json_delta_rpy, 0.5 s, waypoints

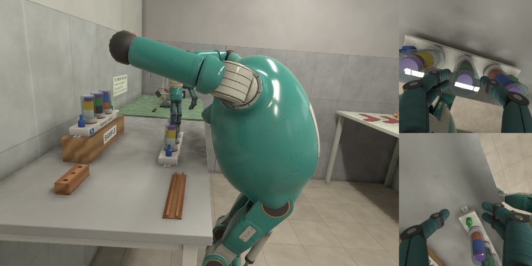R 362 -280 152, 0 0 -100, -99 15 0, 60, tips 0 -39 145, 12 38 147, -12 38 147. L 327 -37 124, 0 0 -100, 48 -88 1, 53, tips 0 36 146, 12 -35 146, -12 -35 147. Base. Camera -35 958 386, 23 -93 -28, -96 -26 7

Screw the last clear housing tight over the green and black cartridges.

{"right": {"position": {"x": -0.1, "y": 0.0, "z": -0.1}, "grip": 0.48, "thumb": {"thumb_x": 0.0, "thumb_y": 0.4, "thumb_z": 0.1}, "index": {"index_x": 0.0, "index_y": -0.3, "index_z": 0.0}, "middle": {"middle_x": 0.0, "middle_y": 0.6, "middle_z": 0.0}}, "left": {"position": {"x": 0.6, "y": 1.6, "z": -0.4}, "rotation": {"roll": 0.0, "pitch": -0.1, "yaw": 59.7}, "grip": 0.43, "thumb": {"thumb_x": 0.0, "thumb_y": -0.3, "thumb_z": 0.0}, "index": {"index_x": 0.0, "index_y": -0.3, "index_z": 0.0}, "middle": {"middle_x": 0.0, "middle_y": 0.2, "middle_z": 0.0}}}
